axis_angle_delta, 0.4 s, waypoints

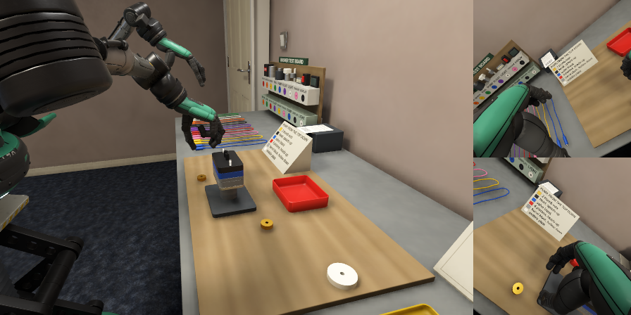R 520 123 934, 0 9 -100, 99 14 1, 35, tips 15 22 124, 24 71 125, 7 72 125, -10 40 66, -21 39 60. L 489 325 1066, 0 0 -100, -100 0 0, 96, tips 15 12 123, 21 -106 124, 4 -106 125, -12 -107 122, -28 -104 102. Camera 472 -537 1165, 19 90 -39, 98 -22 -3

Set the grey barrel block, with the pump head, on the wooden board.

right position: 3.3 -6.9 4.1; rotation: 1.00 -0.06 -0.06 0.3; thumb: 0.0 0.1 0.0; index: 0.0 -0.1 0.0; middle: 0.0 0.0 0.0; ring: 0.0 0.0 0.0; little: 0.0 -0.1 -0.1
left position: 0.0 0.0 0.1; rotation: 0.40 -0.88 -0.26 0.1
